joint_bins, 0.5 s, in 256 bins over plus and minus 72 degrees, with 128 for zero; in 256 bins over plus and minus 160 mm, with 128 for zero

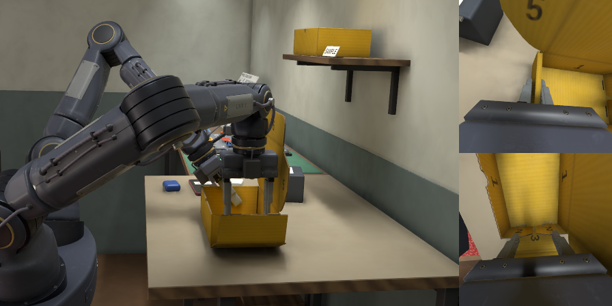R joints 15 49 63 86 -57 89 -35, 488 -82 78, 1 1 -100, 100 1 1, 69. L joints 16 24 35 120 -84 30 82, 498 133 40, 59 -11 -80, 0 -99 14, 14. Torso joints 389. Base. Camera 288 -1143 404, 15 97 -19, 99 -14 3

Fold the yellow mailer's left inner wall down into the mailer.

128 128 128 128 128 128 128 163 117 132 126 126 124 145 130 0 128 128 128 128
